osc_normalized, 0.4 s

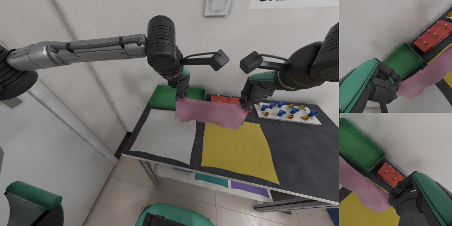R 486 -138 185, -1 -1 -100, 100 9 -1, 0, tips 20 44 122, 24 55 126, 5 38 121, -10 43 56, -22 42 51. L 487 72 185, 0 0 -100, -100 8 0, 0, tips 16 -51 118, 25 -55 126, 4 -30 114, -10 -43 56, -22 -42 51. Base. Head 14 35. Camera 174 25 443, 65 20 -73, 24 -97 -5

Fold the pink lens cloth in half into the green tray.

[0.000, 0.000, 0.000, 0.000, 0.000, 0.000, 1.00, 0.000, 0.000, 0.000, 0.000, 0.000, 0.000, 0.000, 0.000, 0.000, 0.000, 0.000, 0.000, 0.000, 0.000, 0.000, 0.000, 0.000, 0.000, 0.000, 0.000, 0.000, 1.00, 0.000, 0.000, 0.000, 0.000, 0.000, 0.000, 0.000, 0.000, 0.000, 0.000, 0.000, 0.000, 0.000, 0.000, 0.000, 0.007, 0.223, -0.001, 0.000, 0.000]
